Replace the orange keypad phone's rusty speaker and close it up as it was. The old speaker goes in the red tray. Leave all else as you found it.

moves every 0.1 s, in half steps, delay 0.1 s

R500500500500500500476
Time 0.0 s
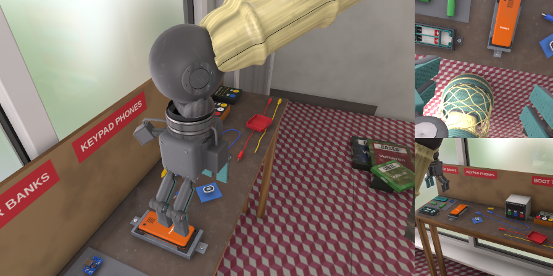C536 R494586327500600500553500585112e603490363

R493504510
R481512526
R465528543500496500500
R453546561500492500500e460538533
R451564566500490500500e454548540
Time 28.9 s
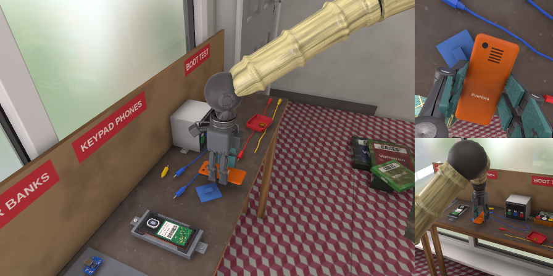C536 R506625385500600500541500591052e612510393

R432496424e430494463
R435500422e431498461
R435502422e431500459
R434502424e431504459
R435506427e433508460
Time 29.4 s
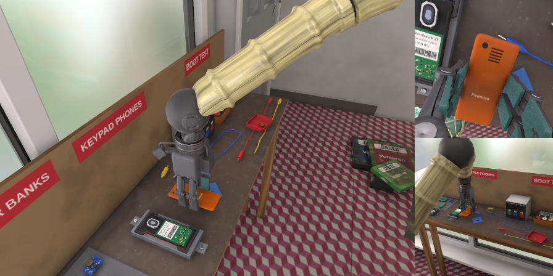C536 R488624364500600500541500591052e592508381

R442510433e439510461
R456510448e453508470
R471508466e469508479
R486504485e486506491
hold
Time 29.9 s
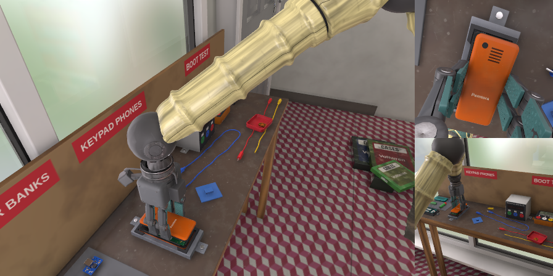C536 R474626348500600500541500591052e577510372

hold
R501500498500502500500
R501500498
R500500500500500500500
hold
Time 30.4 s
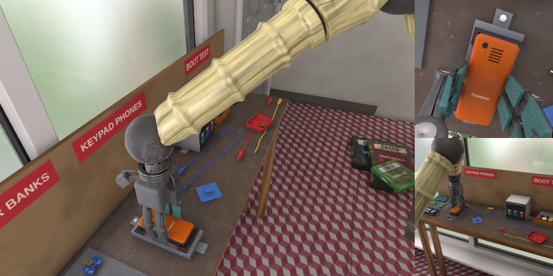C536 R474627347500600500542500591052e577511371

R502504501
R503508499
R500510500
R500508500
R500508500
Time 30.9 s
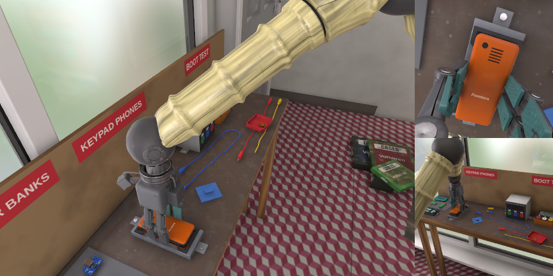C536 R474628347500600500542500591052e576511372

R500508500
R500510500
R500514500
R500518500
R500524500
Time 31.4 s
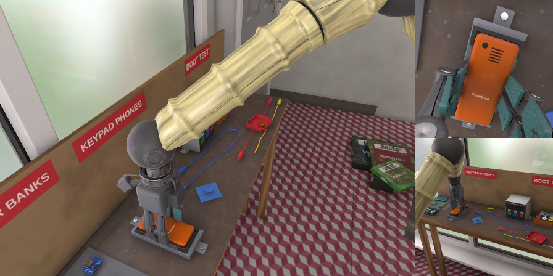C536 R474630347500600500542500591052e575511372

R500530500
R500532500
hold
hold
R499524502
R499514502
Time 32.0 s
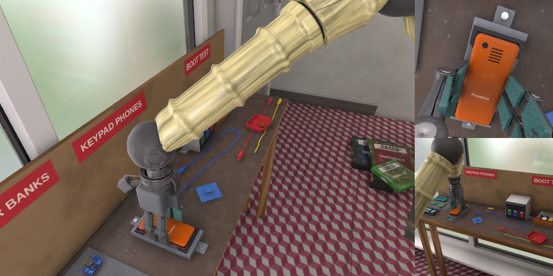C536 R474630347500600500542500591052e575512371

R500504500e502504507
R500498500
R500496500
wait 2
R500498500
hold
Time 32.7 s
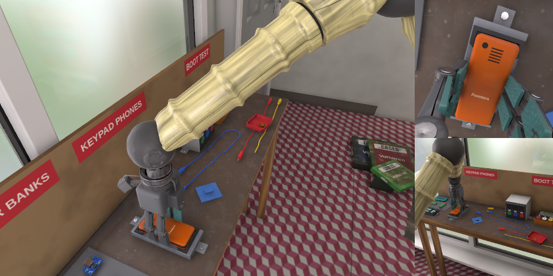C536 R474630347500600500542500591052e576512372

hold
hold
R500500500500500500516
hold
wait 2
R501494498500500500532
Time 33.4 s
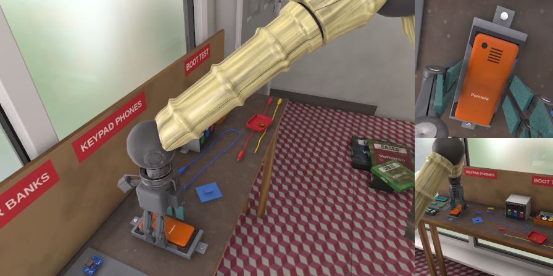C536 R474630347500600500542500591068e576512372

R502478501
R504460499
R509442497
R518430491e537474497
R530428484e547468498
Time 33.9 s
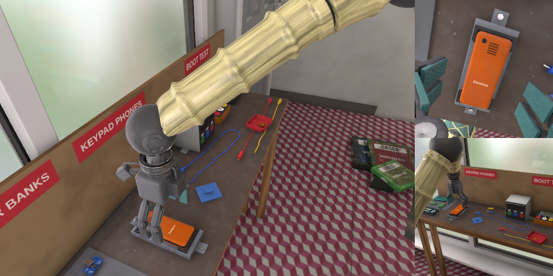C536 R475620347500600500542500591100e579508371

R537438482e547468496
R532456485
R521476488
R508490494
hold
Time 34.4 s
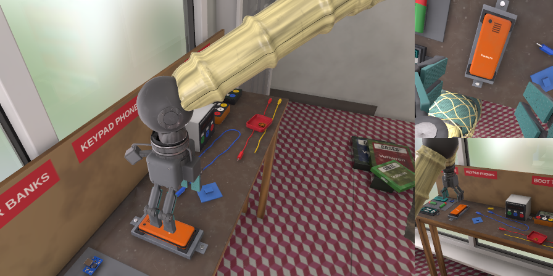C536 R483607343499600500542500591100e590501370

R500500500
hold
hold
hold
hold
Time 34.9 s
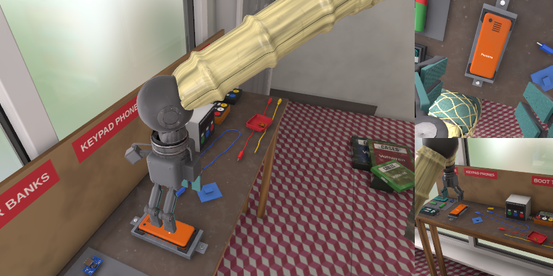C536 R483607343500600500542500591100e590501370

hold
hold
hold
hold
hold
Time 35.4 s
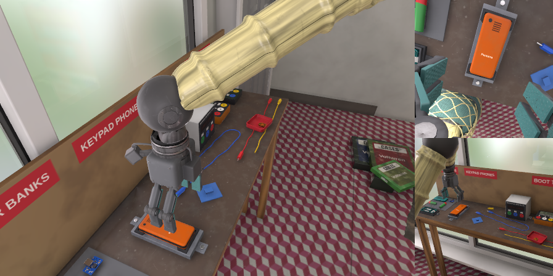C536 R483607343500600500542500591100e590501370

done
